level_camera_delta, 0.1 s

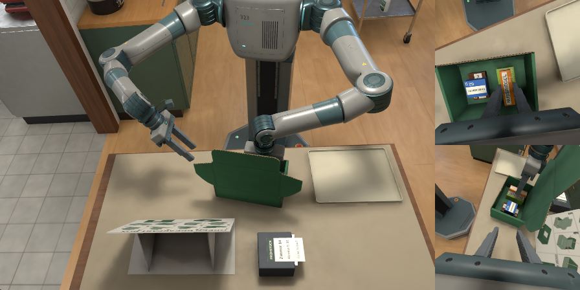R -192 964 765, 56 82 -14, -5 -14 -99, 51. L 67 1054 702, 1 100 0, 97 -1 -25, 29. Base. Camera 1138, -8 77 63, 100 10 0

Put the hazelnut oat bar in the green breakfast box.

R500500500 L501521500500500501492 B500500500
